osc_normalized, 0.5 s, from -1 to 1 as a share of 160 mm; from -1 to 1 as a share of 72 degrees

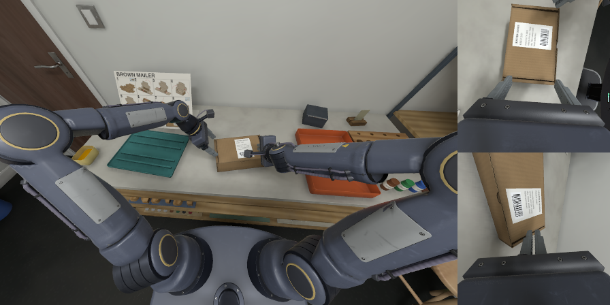R 474 -114 139, 73 14 -67, 66 12 74, 5. L 479 88 137, 12 -49 -87, -98 -19 -3, 90. Base. Camera 47 3 648, 61 3 -79, 4 -100 0

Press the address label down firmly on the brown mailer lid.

[0.148, -0.416, 0.256, 0.004, -0.002, 0.000, -0.08, -0.192, 0.206, 0.161, 0.000, 0.000, 0.000, -0.63, 0.000, 0.000, 0.000]
